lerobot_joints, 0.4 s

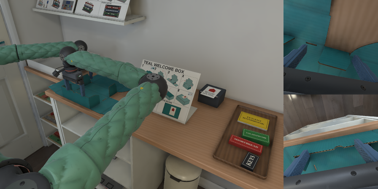R joints 96 6 -87 95 -85 93 -88, 664 238 88, 1 0 -100, 6 100 0, 109. L joints 100 50 -100 86 104 -90 -59, 856 361 45, -11 -9 -99, 99 -7 -10, 110. Torso joints 523. Base. Camera -24 -576 661, 75 43 -51, 50 -87 1
{"right_j1.pos": 96.0, "right_j2.pos": 6.0, "right_j3.pos": -87.0, "right_j4.pos": 94.9, "right_j5.pos": -84.6, "right_j6.pos": 93.0, "right_j7.pos": -87.5, "right_grip.pos": 100, "left_j1.pos": 100.2, "left_j2.pos": 50.1, "left_j3.pos": -100.3, "left_j4.pos": 85.8, "left_j5.pos": 104.3, "left_j6.pos": -89.9, "left_j7.pos": -58.9, "left_grip.pos": 100, "t1.pos": 523.2, "forward.pos": 0.0, "left.pos": 0.0, "turn_left.pos": 0.0}

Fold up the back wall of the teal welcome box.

{"right_j1.pos": 95.2, "right_j2.pos": 6.1, "right_j3.pos": -87.5, "right_j4.pos": 94.9, "right_j5.pos": -85.0, "right_j6.pos": 92.4, "right_j7.pos": -87.7, "right_grip.pos": 100, "left_j1.pos": 101.6, "left_j2.pos": 52.5, "left_j3.pos": -99.2, "left_j4.pos": 89.8, "left_j5.pos": 104.7, "left_j6.pos": -91.6, "left_j7.pos": -57.0, "left_grip.pos": 91, "t1.pos": 522.1, "forward.pos": 0.2, "left.pos": 0.0, "turn_left.pos": 0.0}
